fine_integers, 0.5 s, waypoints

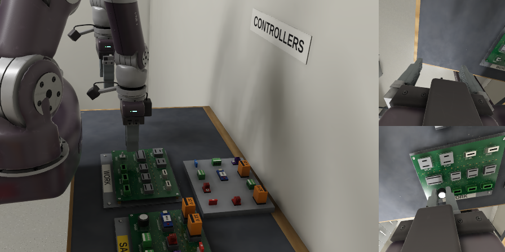R 274 96 66, 0 -1 -100, -7 -100 1, 21. L 245 358 146, -1 0 -100, 0 -100 0, 94. Base. Camera 126 -764 540, 29 85 -43, 95 -29 7
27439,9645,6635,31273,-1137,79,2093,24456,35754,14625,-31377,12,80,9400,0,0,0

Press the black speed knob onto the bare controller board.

26542,10504,6424,31270,-1040,68,21,24457,35734,14629,-31366,13,57,9400,-17,7,0
